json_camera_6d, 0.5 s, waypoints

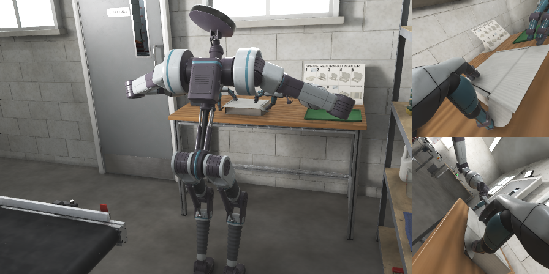R 368 -216 2432, -40 57 72, -82 -58 0, 62, tips 21 17 154, 29 99 154, 6 99 154. L 152 -236 2607, 40 84 37, -77 53 -36, 119, tips 21 14 151, 30 -130 153, 6 -131 154. Base. Camera 1519, -5 -94 -33
{"right": {"position": [0.368, -0.216, 2.432], "rotation": [-0.414, 0.587, -0.696, -0.817, -0.576, 0.000], "gripper": 0.062, "thumb": [0.021, 0.017, 0.154], "index": [0.029, 0.099, 0.154], "middle": [0.006, 0.099, 0.154]}, "left": {"position": [0.152, -0.236, 2.607], "rotation": [0.496, 0.140, -0.857, -0.771, 0.526, -0.360], "gripper": 0.119, "thumb": [0.021, 0.014, 0.151], "index": [0.030, -0.130, 0.153], "middle": [0.006, -0.131, 0.154]}, "base": [0.000, 0.000, 0.000]}

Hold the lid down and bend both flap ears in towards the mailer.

{"right": {"position": [0.364, -0.213, 2.429], "rotation": [-0.401, 0.613, -0.681, -0.821, -0.570, -0.029], "gripper": 0.061, "thumb": [0.021, 0.017, 0.154], "index": [0.029, 0.099, 0.154], "middle": [0.005, 0.099, 0.154]}, "left": {"position": [0.152, -0.235, 2.609], "rotation": [0.493, 0.144, -0.858, -0.776, 0.519, -0.358], "gripper": 0.118, "thumb": [0.021, 0.013, 0.152], "index": [0.030, -0.130, 0.153], "middle": [0.006, -0.130, 0.155]}, "base": [0.000, 0.000, 0.000]}
